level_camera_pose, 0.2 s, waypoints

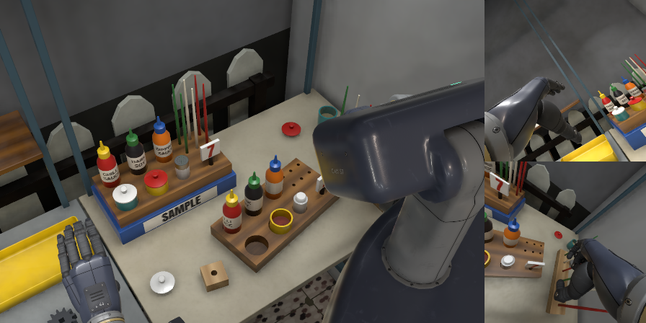R 246 878 820, -2 100 2, -36 -2 93, 33, tips 16 14 111, 15 80 113, 6 44 75, -10 40 66, -21 39 60. L -255 816 506, -35 50 80, 20 87 -46, 96, tips 15 12 123, 21 -106 124, 4 -106 125, -13 -107 122, -28 -104 102. Base. Camera 1070, 0 75 66, 100 0 0
R561719455498600502464498593033t500500500i500500500m500500500r500500500l500500500 L436704376465550580520587454096t500500500i500500500m500500500r500500500l500500500 B500500500

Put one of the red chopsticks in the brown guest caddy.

R572711455499600503479497598019t501511495i502490495r500500499
